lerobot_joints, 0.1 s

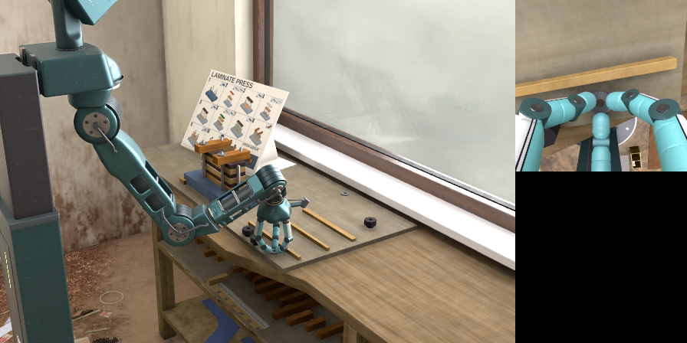R joints 24 25 98 40 -106 123, 504 -115 31, 0 0 -100, -64 -77 0, 14, tips 0 -15 151, 13 8 151, -14 8 151. Torso joints 588. Base. Camera -389 -1536 926, 47 80 -37, 86 -51 0
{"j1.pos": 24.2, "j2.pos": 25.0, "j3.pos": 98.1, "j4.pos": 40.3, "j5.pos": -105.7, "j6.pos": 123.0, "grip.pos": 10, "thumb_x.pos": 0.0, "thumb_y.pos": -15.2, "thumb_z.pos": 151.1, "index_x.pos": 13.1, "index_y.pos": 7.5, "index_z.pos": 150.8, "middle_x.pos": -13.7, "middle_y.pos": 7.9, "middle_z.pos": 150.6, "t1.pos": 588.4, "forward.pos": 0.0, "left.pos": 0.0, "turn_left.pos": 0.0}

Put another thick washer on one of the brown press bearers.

{"j1.pos": 24.1, "j2.pos": 25.7, "j3.pos": 99.1, "j4.pos": 40.5, "j5.pos": -107.1, "j6.pos": 124.2, "grip.pos": 0, "thumb_x.pos": 0.0, "thumb_y.pos": -13.6, "thumb_z.pos": 149.6, "index_x.pos": 8.9, "index_y.pos": 5.2, "index_z.pos": 148.7, "middle_x.pos": -10.0, "middle_y.pos": 5.3, "middle_z.pos": 148.6, "t1.pos": 588.4, "forward.pos": -0.1, "left.pos": 0.0, "turn_left.pos": 0.0}
